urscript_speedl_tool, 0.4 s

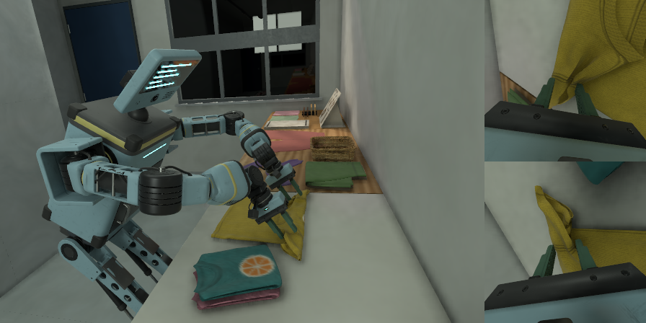R 104 521 839, 53 84 -12, -82 54 18, 40. L 170 522 1100, 53 84 -12, -82 55 18, 40. Base. Camera 556, -2 31 95, 100 7 0

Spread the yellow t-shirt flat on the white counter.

speedl(in_tool([0.000, -0.008, 0.003, 0.00, 0.00, 0.00]), a=5) # right
rq_move(163) # right
speedl(in_tool([-0.001, -0.006, 0.004, 0.00, 0.00, 0.00]), a=5) # left
rq_move(161) # left
set_base([0.000, 0.000, 0.000])
